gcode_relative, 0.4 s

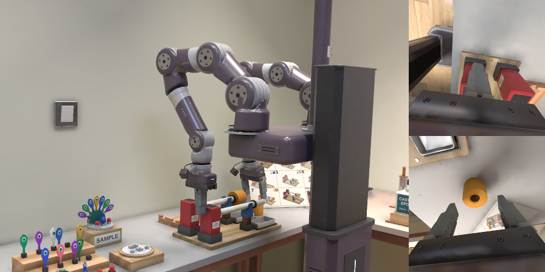R 358 -228 85, 1 -26 -96, 100 0 1, 77. L 218 217 123, 0 -1 -100, 100 0 0, 0. Base. Camera -815 1225 509, 71 -70 -10, -70 -71 2

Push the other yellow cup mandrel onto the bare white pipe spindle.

T1 G91 G1 X-2.9 Y-3.8 Z-16.6 A0.5 B0.1 C0.0 S77.0
